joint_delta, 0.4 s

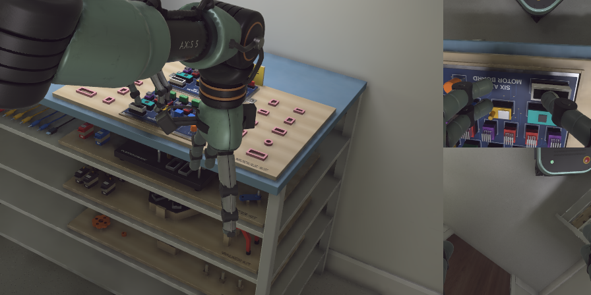R joints -24 88 132 72 -74 -46, 328 -370 1069, 0 0 -100, 0 100 0, 126, tips 0 -75 146, 12 74 147, -12 74 147. L joints -17 14 105 18 -83 -43, 344 279 845, 8 -9 -99, -69 71 -12, 48, tips 0 33 145, 12 -32 146, -12 -32 147. Torso joints 877. Base. Camera 127 -1007 1584, 26 79 -55, 96 -27 6

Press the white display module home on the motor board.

R538421498472421474500 L502498464501532488501t500500500i500500500m500500500 B500500500
